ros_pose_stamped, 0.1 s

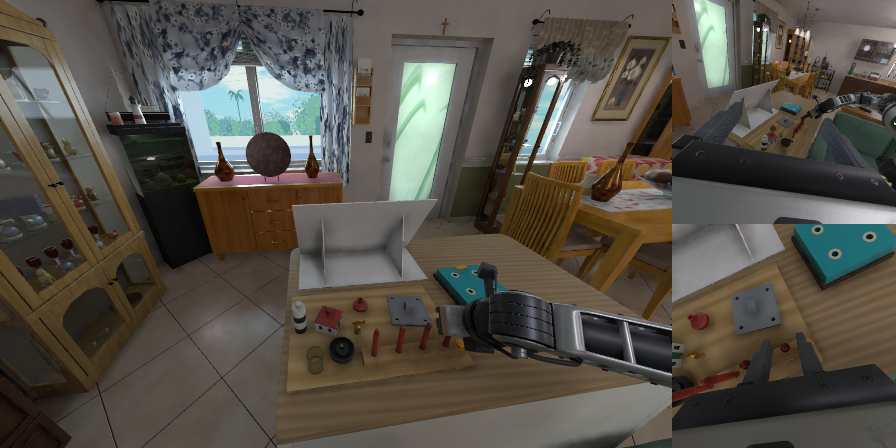R 408 -318 92, 59 -16 -79, -27 -96 0, 34. L 362 253 399, 41 -91 -7, -91 -40 -5, 110. Base. Camera 130 -17 494, 88 -16 -45, -18 -98 0
right_pose: {position: {x: 0.4083, y: -0.3176, z: 0.0918}, orientation: {x: 0.937, y: -0.128, z: 0.323, w: 0.044}}
right_gripper: {position: 0.0340}
left_pose: {position: {x: 0.3616, y: 0.2528, z: 0.3987}, orientation: {x: 0.602, y: -0.415, z: 0.582, w: 0.355}}
left_gripper: {position: 0.1100}
base: {forward: 0.0000, left: 0.0000, turn_left: 0.000}

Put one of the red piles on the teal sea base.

right_pose: {position: {x: 0.4084, y: -0.3182, z: 0.0831}, orientation: {x: 0.937, y: -0.128, z: 0.324, w: 0.044}}
left_pose: {position: {x: 0.3616, y: 0.2529, z: 0.3986}, orientation: {x: 0.602, y: -0.415, z: 0.582, w: 0.355}}
